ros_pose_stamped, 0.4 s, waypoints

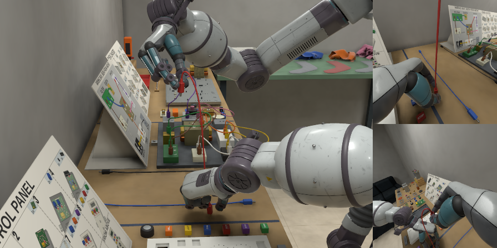R 634 171 339, -45 55 -71, 77 64 0, 0, tips 21 44 153, 24 73 155, 9 55 83. L 559 218 39, -23 -50 -83, -95 31 7, 12, tips 21 -35 153, 23 -80 155, 9 -55 93. Base. Camera 658 1147 582, -4 -94 -34, -100 5 0
right_pose: {position: {x: 0.6335, y: 0.1706, z: 0.3389}, orientation: {x: -0.391, y: -0.837, z: -0.165, w: 0.347}}
right_gripper: {position: 0.0000}
right_thumb: {thumb_x: 0.0215, thumb_y: 0.0445, thumb_z: 0.1533}
right_index: {index_x: 0.0241, index_y: 0.0727, index_z: 0.1551}
right_middle: {middle_x: 0.0088, middle_y: 0.0549, middle_z: 0.0826}
left_pose: {position: {x: 0.5588, y: 0.2180, z: 0.0393}, orientation: {x: 0.568, y: -0.770, z: 0.141, w: 0.252}}
left_gripper: {position: 0.0119}
left_thumb: {thumb_x: 0.0214, thumb_y: -0.0353, thumb_z: 0.1530}
left_index: {index_x: 0.0230, index_y: -0.0805, index_z: 0.1550}
left_middle: {middle_x: 0.0090, middle_y: -0.0547, middle_z: 0.0930}
base: {forward: 0.0000, left: 0.0000, turn_left: 0.000}

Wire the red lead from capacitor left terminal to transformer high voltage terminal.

right_pose: {position: {x: 0.6333, y: 0.1709, z: 0.3384}, orientation: {x: -0.391, y: -0.837, z: -0.165, w: 0.347}}
right_gripper: {position: 0.0005}
right_thumb: {thumb_x: 0.0225, thumb_y: 0.0495, thumb_z: 0.1520}
right_index: {index_x: 0.0249, index_y: 0.0677, index_z: 0.1536}
right_middle: {middle_x: 0.0088, middle_y: 0.0549, middle_z: 0.0824}
left_pose: {position: {x: 0.5583, y: 0.2154, z: 0.0351}, orientation: {x: 0.569, y: -0.770, z: 0.141, w: 0.252}}
left_gripper: {position: 0.0123}
left_thumb: {thumb_x: 0.0214, thumb_y: -0.0348, thumb_z: 0.1533}
left_index: {index_x: 0.0230, index_y: -0.0811, index_z: 0.1546}
left_middle: {middle_x: 0.0089, middle_y: -0.0547, middle_z: 0.0926}
base: {forward: 0.0000, left: 0.0001, turn_left: 0.000}
